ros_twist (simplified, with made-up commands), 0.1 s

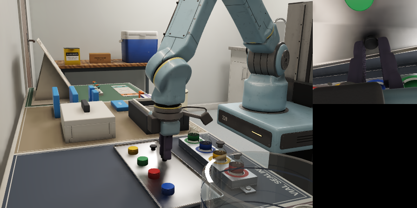R 524 242 26, 0 -1 -100, 0 -100 1, 16. Camera 778 872 308, -33 -91 -23, -94 34 1

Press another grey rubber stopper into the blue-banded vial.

twist: {linear: {x: -0.032, y: 0.001, z: 0.115}, angular: {x: 0.00, y: 0.00, z: 0.00}}
gripper: {position: 0.000}
